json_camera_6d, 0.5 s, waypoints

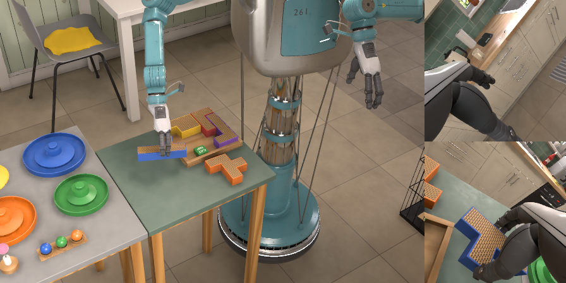R -157 7 1725, -3 75 66, 15 65 -74, 73, tips 15 4 124, 21 92 126, 4 93 125. L 398 -133 1413, -1 75 66, -31 -63 71, 96, tips 15 12 123, 21 -106 124, 4 -106 125. Base. Camera 1237, 1 -75 -66
{"right": {"position": [-0.157, 0.007, 1.725], "rotation": [0.988, -0.078, 0.134, 0.152, 0.655, -0.741], "gripper": 0.073, "thumb": [0.015, 0.004, 0.124], "index": [0.021, 0.092, 0.126], "middle": [0.004, 0.093, 0.125]}, "left": {"position": [0.398, -0.133, 1.413], "rotation": [-0.950, 0.194, -0.243, -0.310, -0.630, 0.712], "gripper": 0.096, "thumb": [0.015, 0.012, 0.123], "index": [0.021, -0.106, 0.124], "middle": [0.004, -0.106, 0.125]}, "base": [0.000, 0.000, 0.000]}

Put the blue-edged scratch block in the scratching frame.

{"right": {"position": [-0.110, -0.007, 1.742], "rotation": [0.936, 0.258, -0.241, -0.351, 0.618, -0.703], "gripper": 0.059, "thumb": [0.016, 0.032, 0.122], "index": [0.021, 0.073, 0.126], "middle": [0.004, 0.084, 0.125]}, "left": {"position": [0.398, -0.133, 1.413], "rotation": [-0.951, 0.194, -0.243, -0.310, -0.630, 0.712], "gripper": 0.096, "thumb": [0.015, 0.012, 0.123], "index": [0.021, -0.106, 0.124], "middle": [0.004, -0.106, 0.125]}, "base": [0.000, 0.000, 0.000]}
